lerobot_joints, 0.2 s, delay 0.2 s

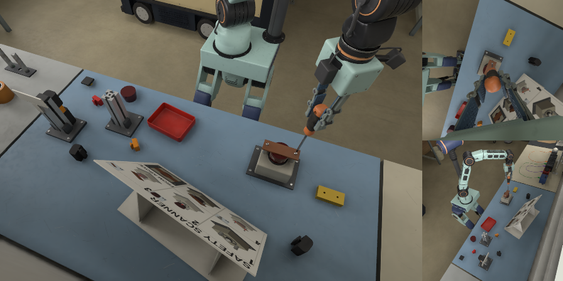R joints -43 18 -1 85 0 77 94, 396 332 1104, 0 0 -100, 79 61 0, 31. Torso joints 323. Base. Camera 828 237 1573, -49 -20 -84, -37 93 0
{"j1.pos": -43.1, "j2.pos": 18.1, "j3.pos": -1.2, "j4.pos": 85.0, "j5.pos": 0.4, "j6.pos": 76.7, "j7.pos": 94.2, "grip.pos": 23, "t1.pos": 323.1, "forward.pos": 0.0, "left.pos": 0.0, "turn_left.pos": 0.0}

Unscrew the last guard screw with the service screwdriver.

{"j1.pos": -47.3, "j2.pos": 18.2, "j3.pos": -6.8, "j4.pos": 85.3, "j5.pos": 2.1, "j6.pos": 76.4, "j7.pos": 132.4, "grip.pos": 0, "t1.pos": 323.1, "forward.pos": -0.1, "left.pos": 0.0, "turn_left.pos": 0.0}
